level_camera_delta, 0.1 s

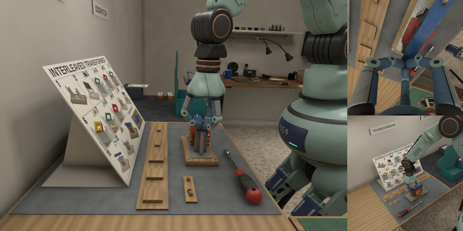R 87 208 538, 0 100 0, 100 0 -1, 4, tips 0 -10 132, 9 5 132, -9 5 133. Base. Camera 311, 1 31 95, 100 -3 0

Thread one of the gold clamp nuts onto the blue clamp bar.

R500500500500548501497t500514489i481489482m519489482
